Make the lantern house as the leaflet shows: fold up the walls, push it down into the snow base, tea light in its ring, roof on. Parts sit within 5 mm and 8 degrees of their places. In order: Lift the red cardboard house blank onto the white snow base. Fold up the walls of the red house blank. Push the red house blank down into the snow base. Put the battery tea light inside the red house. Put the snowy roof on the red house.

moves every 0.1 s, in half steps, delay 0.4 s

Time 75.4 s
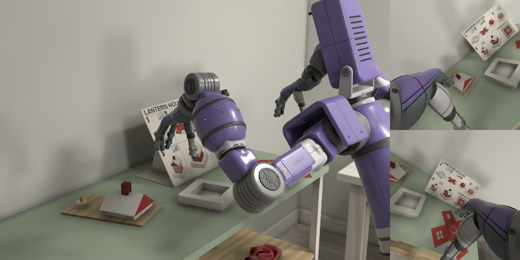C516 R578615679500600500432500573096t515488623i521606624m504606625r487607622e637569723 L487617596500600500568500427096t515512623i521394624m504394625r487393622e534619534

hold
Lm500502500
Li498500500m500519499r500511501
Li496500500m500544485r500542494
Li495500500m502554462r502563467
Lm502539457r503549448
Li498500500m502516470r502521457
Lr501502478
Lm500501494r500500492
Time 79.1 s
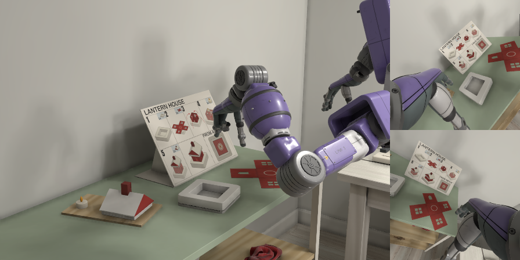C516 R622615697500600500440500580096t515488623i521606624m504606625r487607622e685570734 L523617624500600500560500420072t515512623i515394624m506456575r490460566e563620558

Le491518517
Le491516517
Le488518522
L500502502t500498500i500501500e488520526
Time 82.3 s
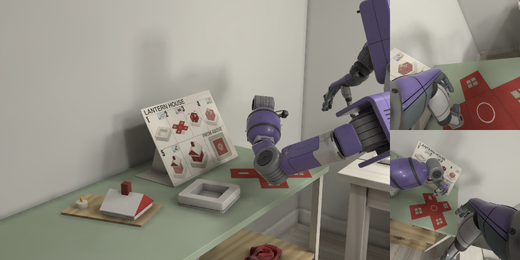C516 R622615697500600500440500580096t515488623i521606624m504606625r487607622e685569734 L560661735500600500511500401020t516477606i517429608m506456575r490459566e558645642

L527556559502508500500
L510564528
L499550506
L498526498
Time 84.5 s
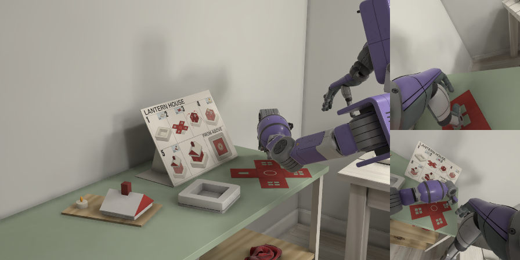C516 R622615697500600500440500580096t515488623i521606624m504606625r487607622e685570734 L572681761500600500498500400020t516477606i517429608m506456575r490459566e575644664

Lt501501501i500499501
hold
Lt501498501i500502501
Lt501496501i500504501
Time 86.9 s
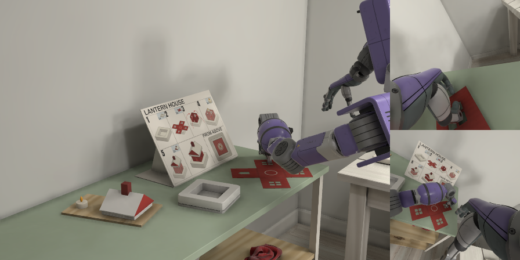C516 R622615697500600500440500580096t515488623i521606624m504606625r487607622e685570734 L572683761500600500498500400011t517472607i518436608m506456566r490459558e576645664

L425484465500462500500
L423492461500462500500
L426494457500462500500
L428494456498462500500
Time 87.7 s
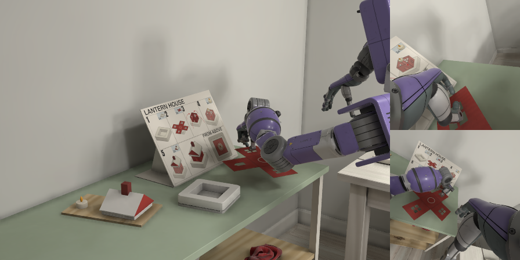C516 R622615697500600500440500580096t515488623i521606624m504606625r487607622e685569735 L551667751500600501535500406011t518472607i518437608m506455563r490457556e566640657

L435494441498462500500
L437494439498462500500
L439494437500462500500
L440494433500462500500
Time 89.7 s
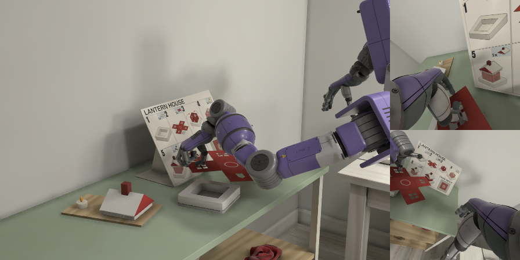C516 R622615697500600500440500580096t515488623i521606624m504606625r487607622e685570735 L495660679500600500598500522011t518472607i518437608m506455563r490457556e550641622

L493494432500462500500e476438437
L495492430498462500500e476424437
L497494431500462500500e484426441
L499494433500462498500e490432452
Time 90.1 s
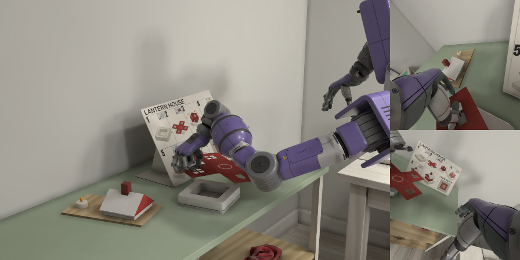C516 R622615697500600500440500580096t515488623i521606624m504606625r487607622e686569734 L491659663500600500587500549011t516472607i518437608m506455562r490457556e548640616

L503496436500462498500e494440461
L504500438500460498500e500454465
L507520444500462500500e503476472
L508540451500468500500
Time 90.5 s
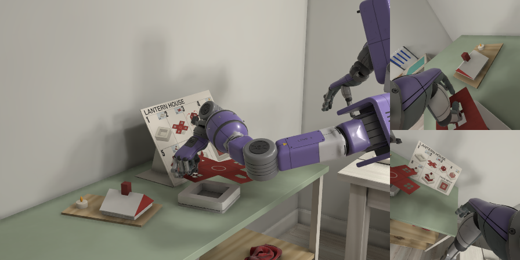C516 R622615697500600500440500580096t515488623i521606624m504606625r487607622e685570735 L490658649499600500571501571011t516472607i518437608m506455562r490457556e544626603

L505558470500480498500
L502564490
L500560500
L500548500
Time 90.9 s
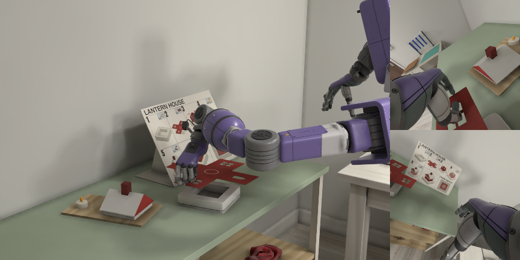C516 R622615697500600500440500580096t515488623i521606624m504606625r487607622e686569734 L491660636499600500548500587011t516472607i518437608m506455562r490457556e544617595

L500528500
hold
hold
hold
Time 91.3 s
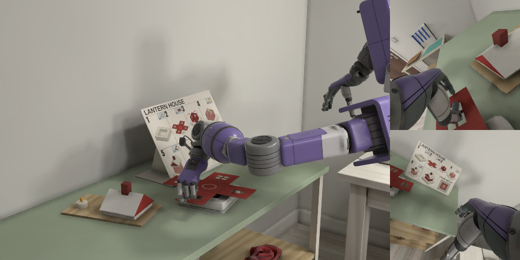C516 R622615697500600500440500580096t515488623i521606624m504606625r487607622e686570734 L492673634500600500543500590011t516472607i518437608m506455562r490457556e544620594

hold
L498500500500498500500t500490494i502511494
Lt501493496i502509496r500499499
Lt500495497i501507497
Lt500496497i501505497
Lt500497498i501504498m500500501r500501501
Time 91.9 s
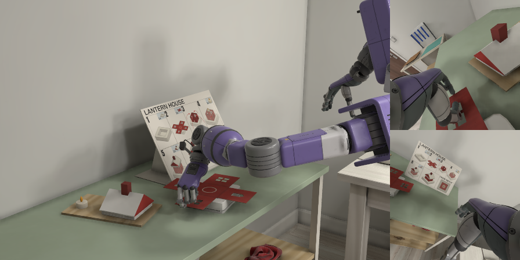C516 R622615697500600500440500580096t515488623i521606624m504606625r487607622e685570734 L492675634500600500543500590011t516472607i518436608m506455562r490457556e544621594

Lt500498498m500500502r500501502
Lt500499498m500501503r500501503
Li500503499m500501503r500501503
Lm500501503r500501503
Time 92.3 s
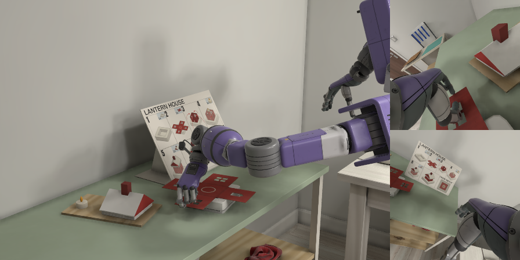C516 R622615697500600500440500580096t515488623i521606624m504606625r487607622e685570734 L492675634500600500542500591011t516472607i518436608m506455562r490456555e544621594

Lt500499499m500500503
Lm500500503r500501502
hold
Lm500500502r500500502
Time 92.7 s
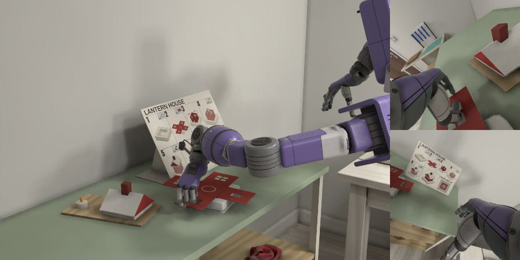C516 R622615697500600500440500580096t515488623i521606624m504606625r487607622e685570734 L492675634500600500542500591011t517472606i518436608m506456565r490458558e544621594

Lt500500499i500502499
Lr500500501
Lt500499500i500501500m500500499r500500499
L500498502t500500501i500499500
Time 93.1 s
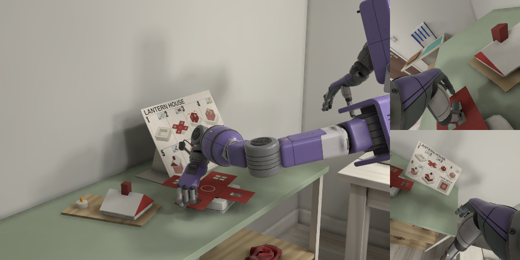C516 R622615697500600500440500580096t515488623i521606624m504606625r487607622e685570734 L492675634500600500542500591011t517472606i518436608m506456569r490459561e544621594

Lt500501500i500498500
Lt500503500i500497500
Lt500504500i500495500m500500502r500501502
Lt500502500i499496500m500500504r500501503
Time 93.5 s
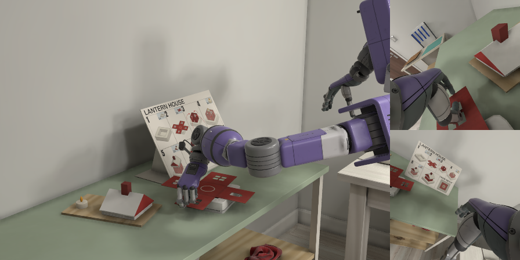C516 R622615697500600500440500580096t515488623i521606624m504606625r487607622e685570734 L492675634500600500542500591011t517472607i518436608m506456569r490459562e544621594

Lm500500504r500501504
hold
hold
Lm500500501
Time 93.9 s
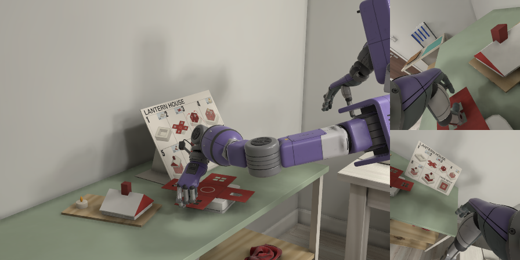C516 R622615697500600500440500580096t515488623i521606624m504606625r487607622e685570734 L492675634500600500542500591016t517475607i518432608m506456570r490460562e544621595

hold
L500496500
L500484500
L500470500
L500464498
L500468498
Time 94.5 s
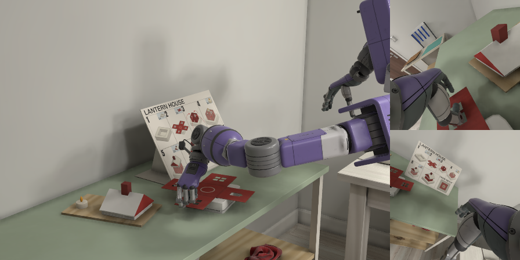C516 R622615697500600500440500580096t515488623i521606624m504606625r487607622e685570734 L492675634500600500542500591017t517475607i517430608m506456574r490460566e544621595

L500482500
hold
hold
hold
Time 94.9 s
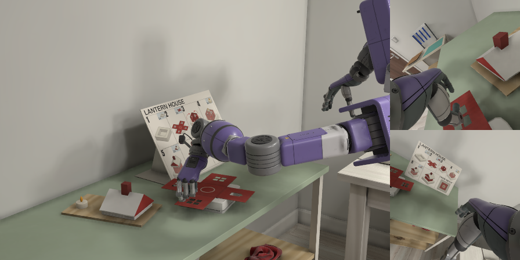C516 R622615697500600500440500580096t515488623i521606624m504606625r487607622e685570734 L492669634500600500542500591017t517475607i517430608m506456574r490460566e544620594

Lt500502504i499497505
Lt501511513i498486514
Lt501524517i498473515
Lt499528512i500470508
Lt500525503
Lt498513499
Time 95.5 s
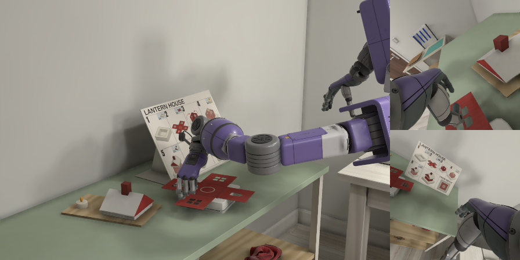C516 R622615697500600500440500580096t515488623i521606624m504606625r487607622e685570734 L492667634500600500542500591018t517476608i516429610m506456574r490460566e544619594

Lt498506499
L500498500
L502498502500502500500
L509494518500512500500
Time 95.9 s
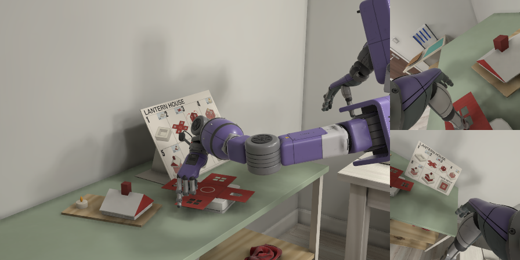C516 R622615697500600500440500580096t515488623i521606624m504606625r487607622e685570734 L492667634500600500542500591061t517503625i515398624m506456574r490460566e544619594

L517492533500524500500
L523488544500532500500
L525486545500534500500
L525486545500534500500e497488504
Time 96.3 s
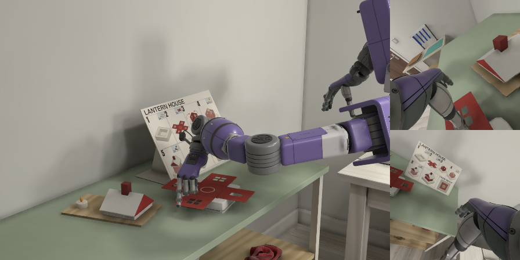C516 R622615697500600500440500580096t515488623i521606624m504606625r487607622e685570734 L492667634500600500544500590072t515512623i515395624m506456574r490460566e544619594

L527488547500536500500e497488506
L527488547500536500500e500498502
L526488549500536500500e499500506
L525488547500534500500
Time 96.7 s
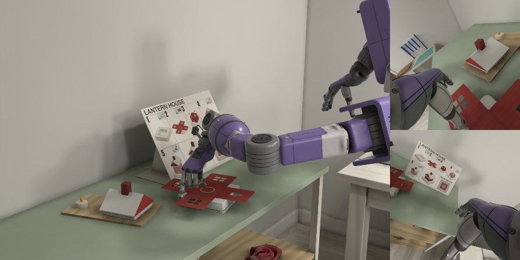C516 R622615697500600500440500580096t515488623i521606624m504606625r487607622e685570734 L497664643500600500563500578072t515512623i515395624m506456574r490460566e544619594

L525490547500534500500
L525500547500536500500
L523514542500532500500
L517534529500522498500
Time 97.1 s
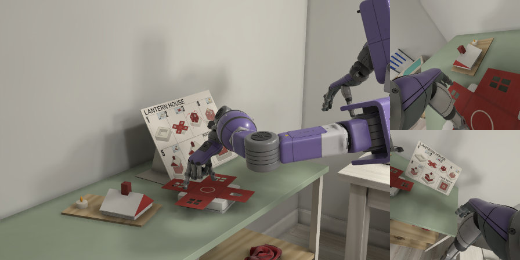C516 R622615697500600500440500580096t515488623i521606624m504606625r487607622e685569734 L502662652500600500579500561072t515512623i515395624m506456574r490460566e544618595

L510544516502512498500
L503532507
hold
L500502500500500500500
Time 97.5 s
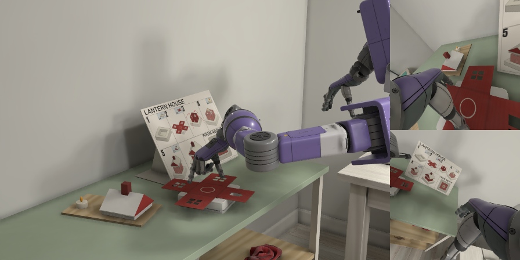C516 R622615697500600500440500580096t515488623i521606624m504606625r487607622e685569734 L507663662500600499593501538072t515512623i515395624m506456574r490460566e543618597

hold
hold
L498506500
L498514500
L500518500
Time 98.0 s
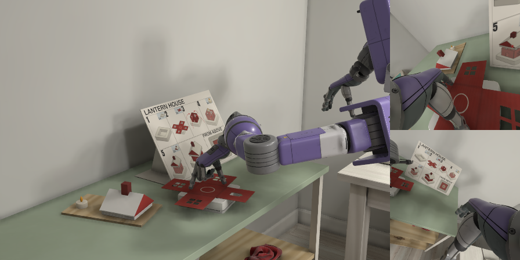C516 R622615697500600500440500580096t515488623i521606624m504606625r487607622e685569734 L508668664500600500594500534072t515512623i515395624m506456574r490460566e544620598

L500514500
L500508500
L500504500500502500500
L500504498
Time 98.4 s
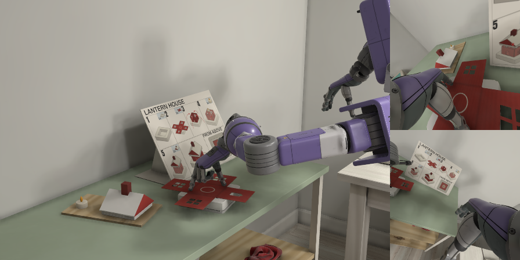C516 R622615697500600500440500580096t515488623i521606624m504606625r487607622e685569734 L508670664500600500594500534072t515512623i515395624m506456574r490460566e544621598

L502504498500502502500
L502504498496500510500
L502504500493500519500
L504504501490500525500
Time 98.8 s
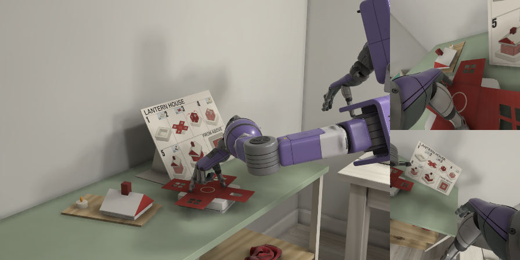C516 R622615697500600500440500580096t515488623i521606624m504606625r487607622e685569734 L508671664500600500594500534072t515512623i515394624m506456574r490460566e544621597

L504506501490500527500
L506510501490500527500
L510510502490500527500t500497501
L512508502490500521500e499506518
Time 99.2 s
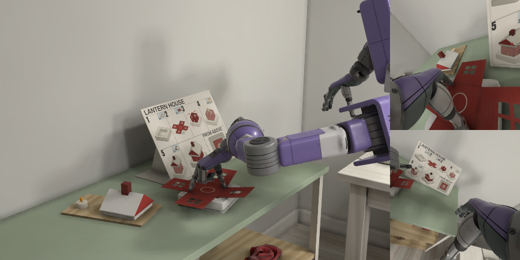C516 R622615697500600500440500580096t515488623i521606624m504606625r487607622e685569734 L508671664491600498594509534074t515514622i515394624m506456574r490460566e544622598

L510506502494500513500t500499500
L506504503497500508500
L504504501498502502500
L500502500501502494500t499503499
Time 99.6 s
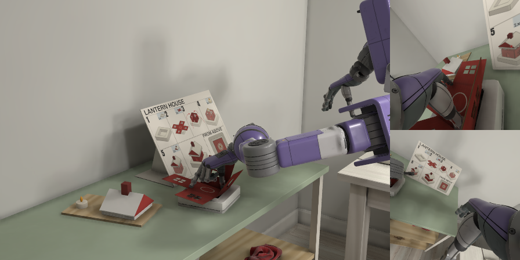C516 R622615697500600500440500580096t515488623i521606624m504606625r487607622e685569734 L509671664474596492591527533071t516511623i515394624m506456574r490460566e544624600

L498498498504500487500t499504498
L496496497505500481500
L496496499508500479500t498506497
L494494497508500475500
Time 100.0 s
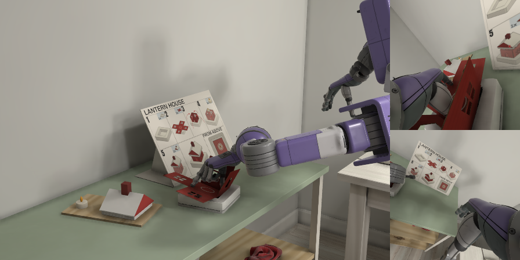C516 R622615697500600500440500580096t515488623i521606624m504606625r487607622e685569734 L510671664471595490590531532068t516508624i515394624m506456574r490460566e544624602

L492494497510500473500
L492492497510500477500t499501500
L494492497507500485500t500498502
L496494499503500492500
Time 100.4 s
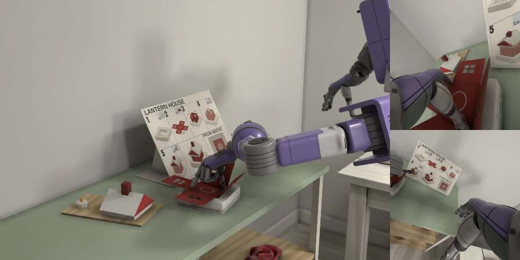C516 R622615697500600500440500580096t515488623i521606624m504606625r487607622e685569734 L509671664485599495593516533072t516512622i515394624m506456574r490460566e544623600

hold
hold
hold
hold
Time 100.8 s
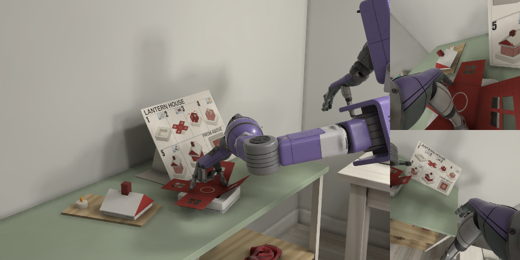C516 R622615697500600500440500580096t515488623i521606624m504606625r487607622e685569734 L509669664499600500594501534073t514513623i515394624m506456574r490460566e544621597

L500504500
L498510500
L498514500500498500500
L498512500
L502506502
L508504503
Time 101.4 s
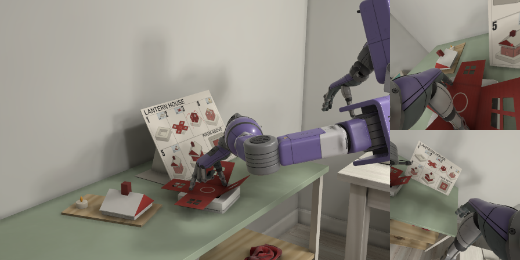C516 R622615697500600500440500580096t515488623i521606624m504606625r487607622e685569734 L508670664500600500594500534072t514512623i515394624m506456574r490460566e544621597

L512504504t501499500
L512504502498502498500
L512504502t501500500
L512504504500502500500
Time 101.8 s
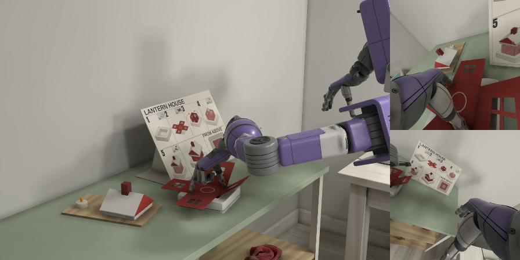C516 R622615697500600500440500580096t515488623i521606624m504606625r487607622e685569734 L508671664499600500594500535073t514513623i515394624m506456574r490460566e544622597

hold
L504502501t501501500i500502501
hold
Lt501502499
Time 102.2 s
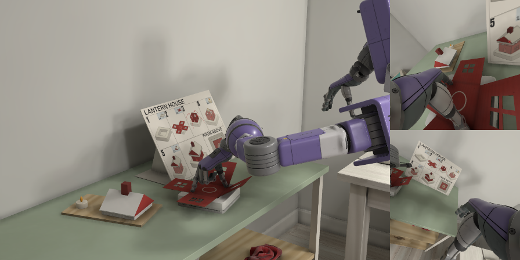C516 R622615697500600500440500580096t515488623i521606624m504606625r487607622e685569734 L510671664500600500594500534072t515511623i515393623m506456574r490460566e544622598

L502504500t501503499
Li500502501
hold
Lt503502499
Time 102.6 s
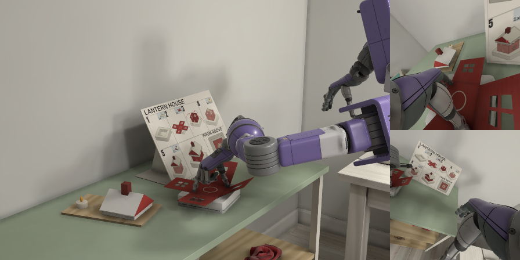C516 R622615697500600500440500580096t515488623i521606624m504606625r487607622e685569734 L511671665500600500594500533071t515511623i515394623m506456574r490460566e544622598

L500504500501500492500t502502499
L496506497505500481500
L492506497508500475500
L492510497510500473500t498499501
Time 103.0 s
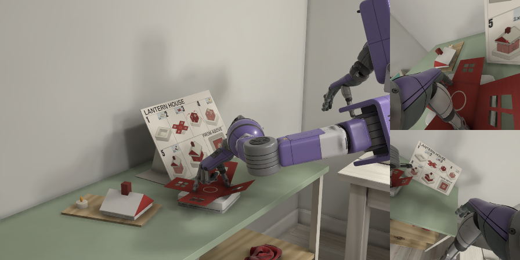C516 R622615697500600500440500580096t515488623i521606624m504606625r487607622e685569734 L511671665500600500594500533072t515512623i515394624m506456574r490460566e544622598

L492516497508500477500
L495518495505500483500t499499501i501502501
L496512497
L498510498501500494500t500498501
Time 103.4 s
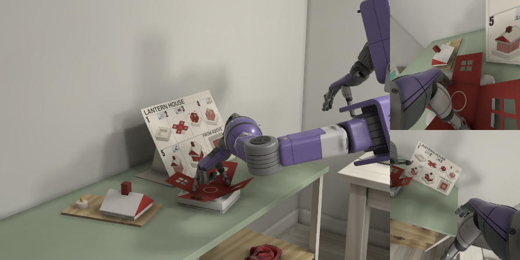C516 R622615697500600500440500580096t515488623i521606624m504606625r487607622e686569734 L511671665509600504594490533074t517514622i515394623m506456574r490460566e544621597

L500504500497500504500t499497501i501498500
L504498501494500513500i502498499
L506492501493500519500t499496501i502497499e497492504
L506490501492500521500i501496499e497492506
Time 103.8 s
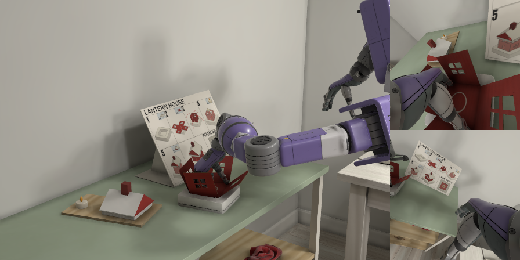C516 R622615697500600500440500580096t515488623i521606624m504606625r487607622e685569735 L510672664519598507592479533073t516514622i514397625m506456574r490460566e544621596

L504490501493500519500e499500506
L504492503495500515500t500501500
L502494502496500510500t500502500i499499500
hold
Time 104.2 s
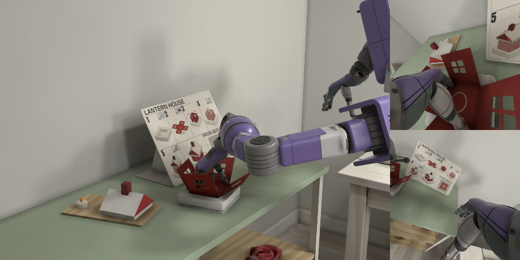C516 R622615697500600500440500580096t515488623i521606624m504606625r487607622e685570734 L510671664512599504593487533070t515512623i516398625m506456574r490460566e544620596

hold
hold
hold
hold
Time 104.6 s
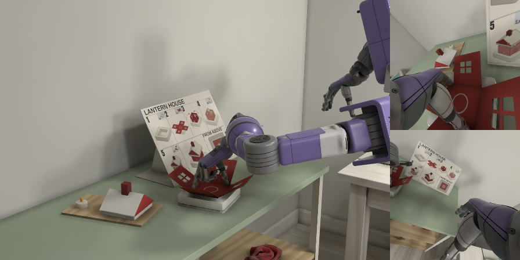C516 R622615697500600500440500580096t515488623i521606624m504606625r487607622e685570734 L511669664500600500594499534072t515512623i516394624m506456574r490460566e544621597

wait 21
L500506500
L502512500
L502514500500498500500
L500512500
L496508497
L494504497
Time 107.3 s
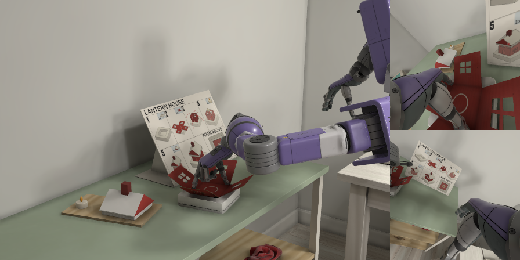C516 R622615697500600500440500580096t515488623i521606624m504606625r487607622e685570734 L511669664500600500594500534072t515512623i515394624m506456574r490460566e544621598

L492504497500502500500t501499501
L492504497
L496504497
hold
